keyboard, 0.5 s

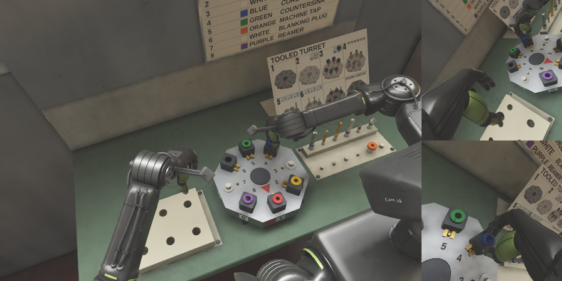R 136 798 626, 0 100 0, -8 0 100, 25, tips 15 26 124, 24 66 125, 7 66 125, -10 43 56, -22 42 51. L -122 653 406, 0 100 0, -18 0 -98, 58, tips 15 -10 125, 24 -83 126, 6 -83 125, -10 -40 66, -21 -40 59. Base. Camera 929, -7 78 63, 100 10 0

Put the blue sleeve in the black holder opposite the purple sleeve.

R> f6 s1 x15 thumb 0 -8 2 index 1 4 1 middle 0 3 1 L> x1
